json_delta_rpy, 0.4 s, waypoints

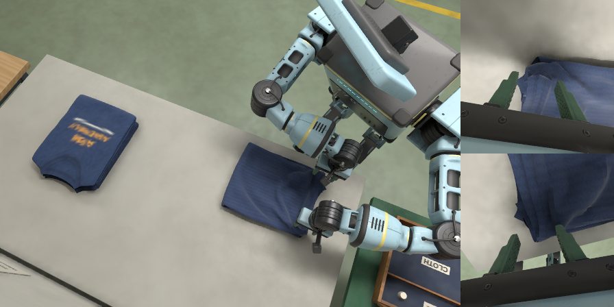R 336 97 860, 4 -9 -100, 43 -90 10, 57. L 523 188 858, 5 -10 -99, 42 -90 11, 57. Base. Camera 870 198 1980, -27 -32 -91, -77 64 0

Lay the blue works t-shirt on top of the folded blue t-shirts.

{"right": {"position": {"x": -2.6, "y": -2.5, "z": -32.9}, "rotation": {"roll": -0.5, "pitch": 0.2, "yaw": 0.0}}, "left": {"position": {"x": 1.4, "y": -3.3, "z": -31.5}, "rotation": {"roll": -0.7, "pitch": -0.1, "yaw": 0.0}}, "base": {"forward": 0.0, "left": 0.1, "turn_left": 0.0}}
